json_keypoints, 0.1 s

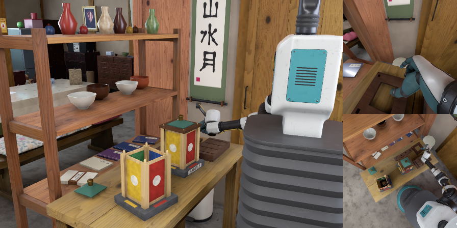R 458 -611 50, 63 -12 -76, -19 -98 0, 48, tips 15 3 124, 15 90 125, 7 43 74, -10 40 66, -22 39 60. Base. Camera 85 1040 640, 29 -92 -27, -95 -31 1
{"arm": {"points": [382.1, -596.7, 141.6, 464.5, -577.9, 49.9, 451.7, -645.0, 50.1], "thumb": [14.7, 3.5, 124.4], "index": [14.9, 90.2, 125.4], "middle": [6.5, 43.3, 73.9], "ring": [-9.8, 40.2, 66.0], "little": [-21.5, 39.1, 59.7]}, "base": [0.0, 0.0, 0.000]}

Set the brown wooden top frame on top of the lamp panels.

{"arm": {"points": [388.1, -597.3, 133.8, 470.2, -581.1, 42.1, 457.7, -644.2, 42.2], "thumb": [14.7, 8.5, 124.4], "index": [14.9, 85.2, 125.4], "middle": [6.5, 43.3, 74.0], "ring": [-9.9, 40.4, 65.8], "little": [-20.9, 39.1, 59.1]}}
